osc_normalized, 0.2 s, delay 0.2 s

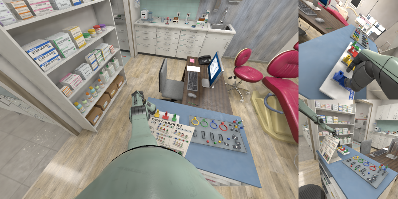R 686 4 49, 1 1 -100, -24 -97 -1, 9, tips 14 38 147, 20 79 150, 8 53 90, -13 48 79. Base. Camera 100 2 944, 64 2 -77, 3 -100 0

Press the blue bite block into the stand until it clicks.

[-0.004, 0.001, 0.004, 0.003, -0.002, 0.001, 0.65, 0.015, -0.015, 0.004, 0.000, 0.000, 0.000, 0.000, 0.000, 0.000, 0.000, 0.000, 0.000, 0.000, 0.000, 0.000]
